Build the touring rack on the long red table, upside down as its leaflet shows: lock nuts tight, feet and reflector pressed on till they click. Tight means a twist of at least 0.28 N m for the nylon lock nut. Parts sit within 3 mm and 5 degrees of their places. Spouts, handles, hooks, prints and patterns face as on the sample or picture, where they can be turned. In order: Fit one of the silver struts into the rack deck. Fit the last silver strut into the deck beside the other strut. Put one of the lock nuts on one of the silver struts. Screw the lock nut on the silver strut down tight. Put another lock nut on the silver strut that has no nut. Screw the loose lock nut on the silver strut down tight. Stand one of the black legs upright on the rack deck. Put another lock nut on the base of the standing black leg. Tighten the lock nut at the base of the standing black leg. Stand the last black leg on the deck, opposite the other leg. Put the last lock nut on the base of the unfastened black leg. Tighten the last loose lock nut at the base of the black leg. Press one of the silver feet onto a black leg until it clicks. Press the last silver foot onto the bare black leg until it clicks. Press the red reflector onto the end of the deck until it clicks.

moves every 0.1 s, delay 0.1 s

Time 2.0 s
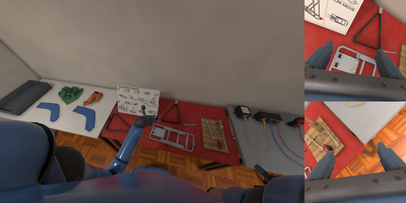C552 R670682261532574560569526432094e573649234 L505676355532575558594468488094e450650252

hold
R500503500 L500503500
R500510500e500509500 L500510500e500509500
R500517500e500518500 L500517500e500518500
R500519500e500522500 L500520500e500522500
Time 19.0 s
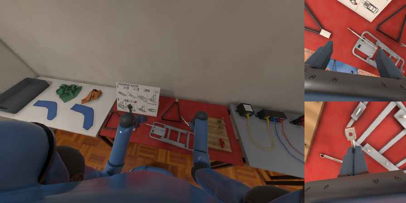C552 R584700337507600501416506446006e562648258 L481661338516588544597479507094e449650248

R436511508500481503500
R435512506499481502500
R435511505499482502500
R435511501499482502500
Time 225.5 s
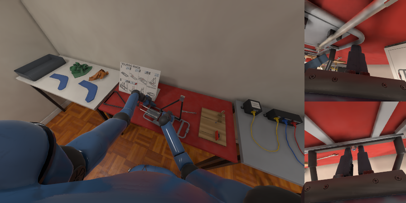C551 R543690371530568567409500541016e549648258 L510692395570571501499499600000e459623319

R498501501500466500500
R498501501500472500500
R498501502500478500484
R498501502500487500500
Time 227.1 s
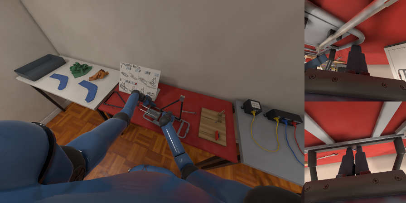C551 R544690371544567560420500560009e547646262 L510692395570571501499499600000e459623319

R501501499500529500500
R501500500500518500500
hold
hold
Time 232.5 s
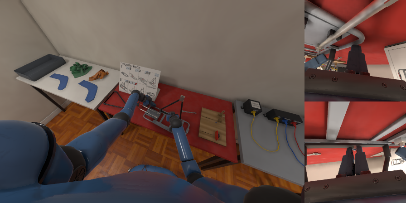C551 R543690371502567574400500502009e555650249 L510692395570571501499499600000e459623319

R502502500500519500500
R501502500499517500500
R501502501499511501500
hold
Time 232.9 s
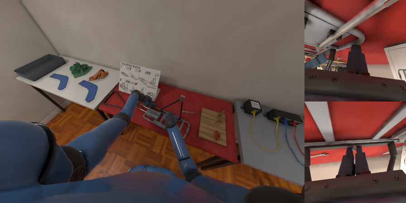C551 R543690371518567572403500524009e553649251 L510692394570571501499499600000e459623319

hold
R500502501500502500510
R500502501500501500507
hold
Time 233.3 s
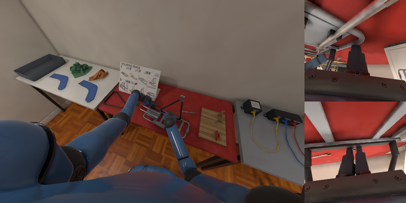C551 R543690371520567572404500527009e553649252 L510692395570571501499499600000e459623319

hold
hold
hold
R500502501499498500500
R500502501499495500500
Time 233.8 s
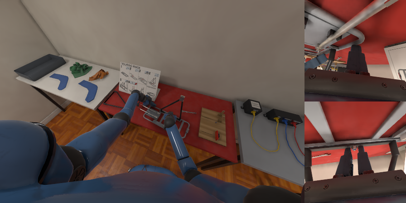C551 R543690371520567572404500527016e553649252 L510692395570571501499499600000e459623319

R500502501500494500500
R500502501500495500484
R500502501499497500500
hold
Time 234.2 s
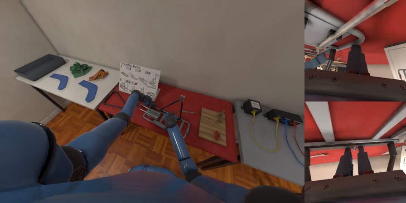C551 R543690371514567573402500519016e553649251 L510692395570571501499499600000e459623319

hold
R501502501500500500500
hold
R501502501500501500500
R501502501500509500500
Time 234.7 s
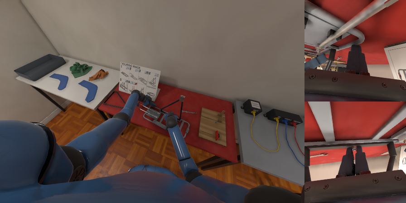C551 R543690371514567573402500519009e554649251 L510692395570571501499499600000e459623319

R502502501499517500500
R502502500499519500500
R502502500500517500500
R501502500500511500500
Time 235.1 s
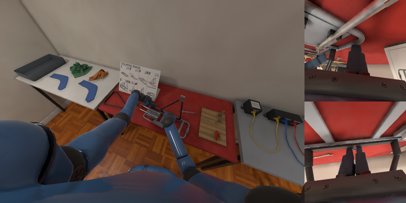C551 R543690371527567569407500536009e551649254 L510692395570571501499499600000e459623319

hold
hold
R501502501499502500510
R501502501499501500506
hold
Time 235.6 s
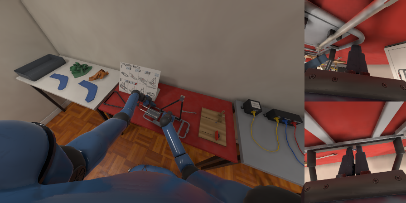C551 R544690371533567567410500544009e550648256 L510692395570571501499499600000e459623319

hold
R500502501
hold
hold
hold
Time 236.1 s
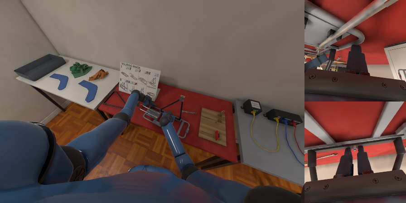C551 R544690371533567566410500545015e550648257 L510692395570571501499499600000e459623319

hold
R500502501500497501500
R499502501500494501500
R499502501500494500500
R500502501500495500485
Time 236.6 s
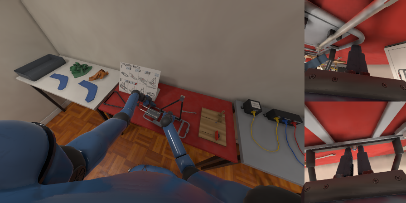C551 R543690371529567569408500539015e551648255 L510692395570571501499499600000e459623319

R500502502500496500500
hold
R500502501499500500500
R501502501499502500500
